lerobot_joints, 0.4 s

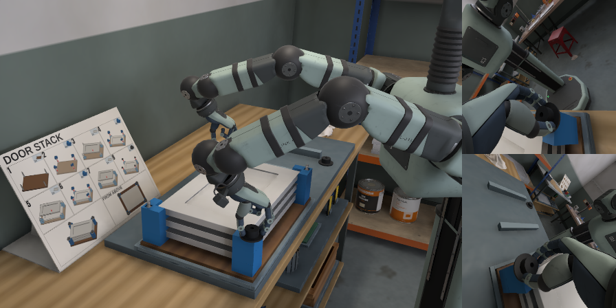R joints 111 2 -13 49 34 -100 137, 521 -332 161, 2 -2 -100, -100 3 -2, 30, tips 15 17 104, 20 59 105, 6 59 104, -8 36 47. L joints 118 2 7 66 -43 -87 -122, 483 139 155, -1 1 -100, 98 20 0, 30, tips 11 -15 105, 20 -58 105, 5 -57 104, -9 -37 47. Torso joints 704. Base. Camera 614 995 716, -8 -91 -41, -100 7 3
{"right_j1.pos": 111.3, "right_j2.pos": 2.0, "right_j3.pos": -12.6, "right_j4.pos": 49.3, "right_j5.pos": 34.2, "right_j6.pos": -99.6, "right_j7.pos": 136.5, "right_grip.pos": 37, "right_thumb_x.pos": 14.7, "right_thumb_y.pos": 16.7, "right_thumb_z.pos": 104.5, "right_index_x.pos": 20.3, "right_index_y.pos": 59.0, "right_index_z.pos": 104.8, "right_middle_x.pos": 5.5, "right_middle_y.pos": 59.4, "right_middle_z.pos": 104.1, "right_ring_x.pos": -8.1, "right_ring_y.pos": 36.0, "right_ring_z.pos": 47.0, "left_j1.pos": 118.4, "left_j2.pos": 2.0, "left_j3.pos": 7.2, "left_j4.pos": 66.4, "left_j5.pos": -43.2, "left_j6.pos": -87.5, "left_j7.pos": -121.6, "left_grip.pos": 37, "left_thumb_x.pos": 10.9, "left_thumb_y.pos": -14.7, "left_thumb_z.pos": 104.9, "left_index_x.pos": 19.6, "left_index_y.pos": -57.7, "left_index_z.pos": 105.4, "left_middle_x.pos": 4.8, "left_middle_y.pos": -57.2, "left_middle_z.pos": 104.4, "left_ring_x.pos": -8.9, "left_ring_y.pos": -36.6, "left_ring_z.pos": 47.3, "t1.pos": 704.1, "forward.pos": 0.0, "left.pos": 0.0, "turn_left.pos": 0.0}

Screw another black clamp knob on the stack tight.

{"right_j1.pos": 122.2, "right_j2.pos": -11.8, "right_j3.pos": -18.8, "right_j4.pos": 75.2, "right_j5.pos": 20.5, "right_j6.pos": -70.2, "right_j7.pos": 109.5, "right_grip.pos": 43, "right_thumb_x.pos": 14.6, "right_thumb_y.pos": 15.2, "right_thumb_z.pos": 104.0, "right_index_x.pos": 20.2, "right_index_y.pos": 61.1, "right_index_z.pos": 104.8, "right_middle_x.pos": 5.5, "right_middle_y.pos": 61.7, "right_middle_z.pos": 104.1, "right_ring_x.pos": -8.1, "right_ring_y.pos": 35.6, "right_ring_z.pos": 47.3, "left_j1.pos": 127.8, "left_j2.pos": 15.0, "left_j3.pos": 9.4, "left_j4.pos": 86.4, "left_j5.pos": -29.3, "left_j6.pos": -58.2, "left_j7.pos": -96.7, "left_grip.pos": 46, "left_thumb_x.pos": 12.4, "left_thumb_y.pos": -12.9, "left_thumb_z.pos": 104.2, "left_index_x.pos": 19.6, "left_index_y.pos": -62.3, "left_index_z.pos": 105.2, "left_middle_x.pos": 4.8, "left_middle_y.pos": -61.8, "left_middle_z.pos": 104.4, "left_ring_x.pos": -8.9, "left_ring_y.pos": -35.6, "left_ring_z.pos": 49.8, "t1.pos": 704.2, "forward.pos": 0.0, "left.pos": -0.1, "turn_left.pos": 0.0}
